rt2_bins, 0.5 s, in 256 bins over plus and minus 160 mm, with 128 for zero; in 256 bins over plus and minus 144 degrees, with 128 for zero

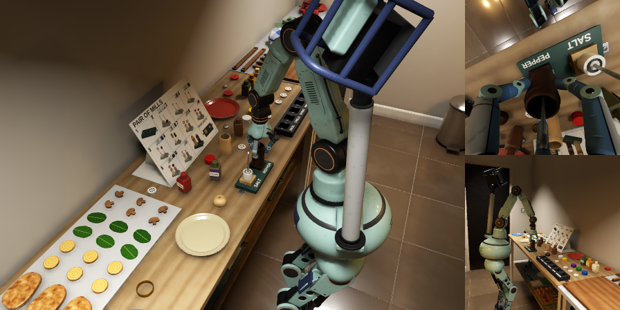R 258 -210 93, 0 0 -100, 92 38 0, 46, tips 0 -31 146, 26 15 146, -27 16 146. Base. Camera 86 1043 1088, 17 -76 -63, -98 -21 -1

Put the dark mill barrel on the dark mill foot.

0 129 128 125 128 128 128 200 128 128 128 128 128 128 128 128 128 128 128 128
